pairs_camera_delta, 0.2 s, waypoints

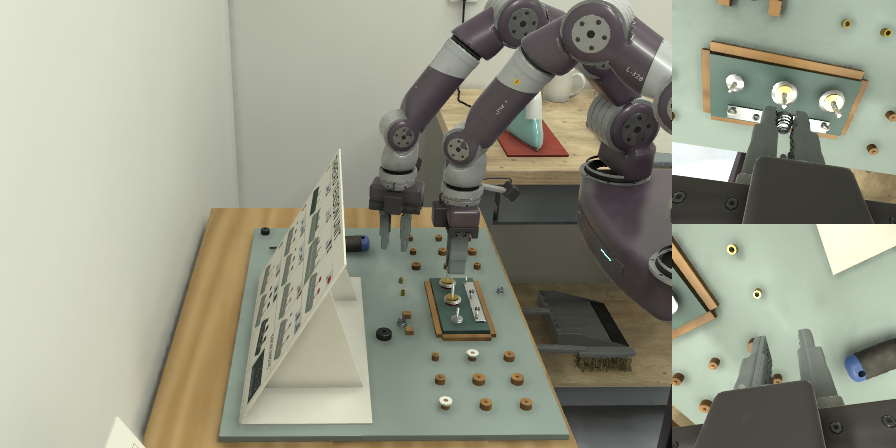R 112 34 1520, 0 90 44, -97 -11 22, 26. L 208 69 1388, -1 90 44, -2 -44 90, 15. Base. Camera 781, 0 -90 -44

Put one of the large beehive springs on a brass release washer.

R: position x=+0 y=+0 z=+0 | L: position x=-1 y=+11 z=+6 grip=-2 | base forward=+0 left=+0 turn_left=+0.0
